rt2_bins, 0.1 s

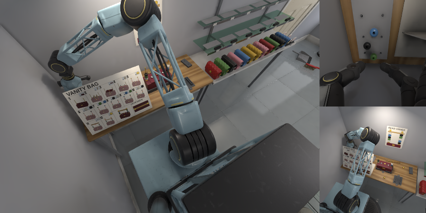R 697 385 92, 8 16 -98, -100 7 -7, 35, tips 0 -30 176, 30 122 159, 0 28 178, -30 124 157. Camera -1 170 800, 44 -25 -86, -49 -87 0

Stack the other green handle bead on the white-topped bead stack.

0 128 130 122 127 127 130 197 128 128 128 128 128 128 128 128 128 128 128 128
